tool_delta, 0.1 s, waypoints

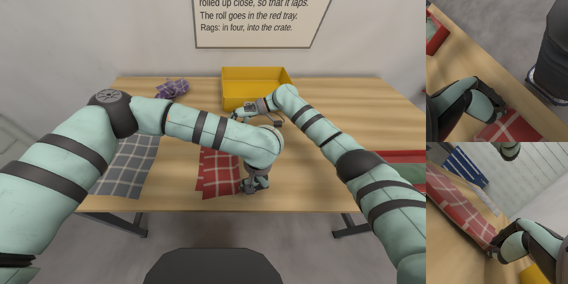R 79 446 424, -38 93 0, -93 -38 0, 0, tips 13 29 104, 18 40 104, 4 41 105. L 93 454 175, -50 87 0, -87 -50 1, 0, tips 12 -28 103, 18 -39 104, 4 -39 104. Base. Head 0 42. Camera 468, 0 79 61, 100 0 0

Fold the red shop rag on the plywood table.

R500499498500500500522t500490500i500518501m500514500 L500499497500500500521t501508501i500481500m499486501 B500500500 E500499
